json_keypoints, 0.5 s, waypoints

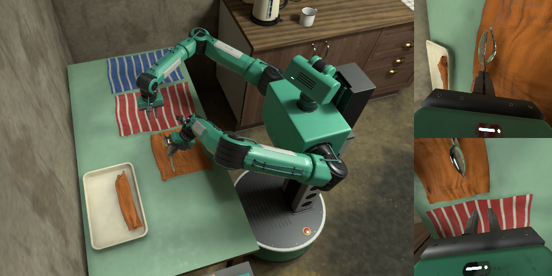R 618 -334 909, 0 3 -100, 100 -2 0, 23. L 584 -151 845, 61 0 -79, -79 -1 -61, 3. Base. Camera 721 729 2139, -20 -56 -80, -95 31 2
{"right": {"points": [617.7, -336.9, 1029.4, 596.0, -333.1, 909.5, 639.0, -334.1, 909.4]}, "left": {"points": [511.2, -150.8, 939.7, 575.5, -151.0, 837.8, 593.4, -150.8, 851.5]}, "base": [0.0, 0.0, 0.000]}

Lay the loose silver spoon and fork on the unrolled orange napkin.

{"right": {"points": [617.9, -336.4, 1029.5, 596.2, -332.6, 909.6, 639.3, -333.6, 909.5]}, "left": {"points": [493.8, -177.9, 919.1, 569.7, -178.7, 825.6, 584.2, -178.4, 839.5]}, "base": [-0.1, 0.1, 0.000]}
